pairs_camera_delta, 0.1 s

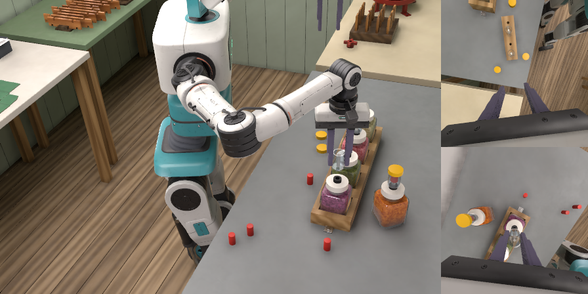R 311 34 1406, 8 79 61, -99 1 12, 31. L 394 -438 1942, 8 79 60, -99 1 11, 54. Base. Camera 1096, -8 -79 -61

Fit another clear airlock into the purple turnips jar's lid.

R: position x=+0 y=+11 z=+5 rotation rx=-0.3 ry=+0.0 rz=+0.1 grip=-31 | L: position x=+0 y=+0 z=+0 | base forward=+0 left=+0 turn_left=+0.0
